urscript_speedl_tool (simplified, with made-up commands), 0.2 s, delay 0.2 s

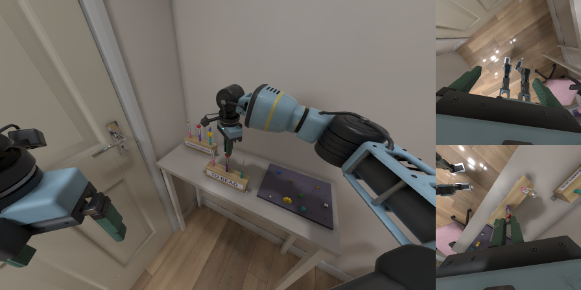R 39 358 448, 0 100 0, -38 0 93, 11. L -210 240 85, 0 100 0, 97 0 26, 110. Base. Camera 1337, 0 59 80, 100 0 0

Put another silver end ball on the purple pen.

right: speedl(in_tool([0.000, 0.000, 0.000, -0.01, -0.01, 1.08]), a=5)
right: rq_move(235)
left: speedl(in_tool([0.000, 0.000, 0.000, 0.00, 0.00, 0.00]), a=5)
left: rq_move(0)
set_base([0.000, 0.000, 0.00])
